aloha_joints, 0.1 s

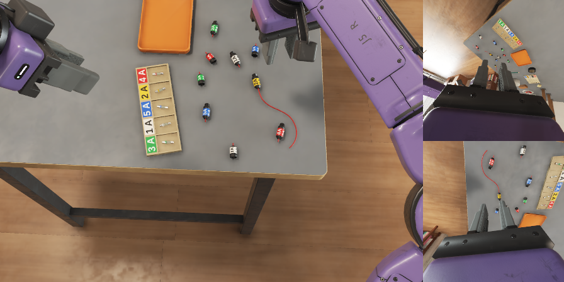R joints 124 43 62 71 74 118 153, 581 -321 142, -1 0 -100, -18 98 0, 28. L joints 143 18 65 80 -7 -82 20, 490 -42 289, 13 -46 -88, 84 53 -15, 26. Torso joints 577. Camera 200 -170 769, 36 -4 -93, -11 -99 0
[2.502, 0.309, 1.142, 1.392, -0.114, -1.432, 0.351, 0.28, 2.165, 0.754, 1.090, 1.241, 1.294, 2.060, 2.670, 0.30, 0.577]

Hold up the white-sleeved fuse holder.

[2.303, 0.473, 1.333, 1.576, -0.428, -1.046, -0.272, 0.28, 1.981, 0.538, 1.131, 0.961, 1.341, 1.955, 2.596, 0.30, 0.577]
